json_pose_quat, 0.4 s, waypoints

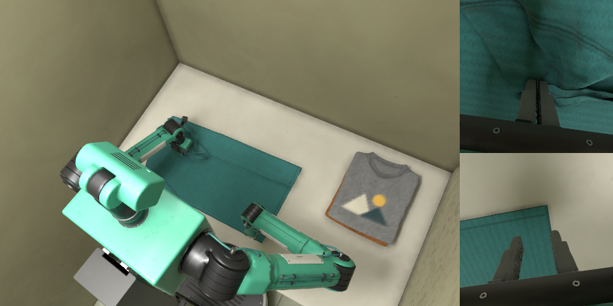R 321 -129 82, 0 0 -100, -100 -10 0, 36. L 454 381 24, 1 0 -100, 10 -99 0, 3. Base. Camera 6 -495 1792, 28 35 -89, 58 -80 -13
{"right": {"position": [0.321, -0.129, 0.082], "rotation": [0.001, 0.741, -0.672, 0.000], "gripper": 0.036}, "left": {"position": [0.454, 0.381, 0.024], "rotation": [0.001, 0.999, 0.053, 0.003], "gripper": 0.003}, "base": [0.000, 0.000, 0.000]}

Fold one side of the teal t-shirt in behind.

{"right": {"position": [0.321, -0.129, 0.083], "rotation": [0.000, 0.741, -0.672, 0.000]}, "left": {"position": [0.455, 0.381, 0.038], "gripper": 0.000}}
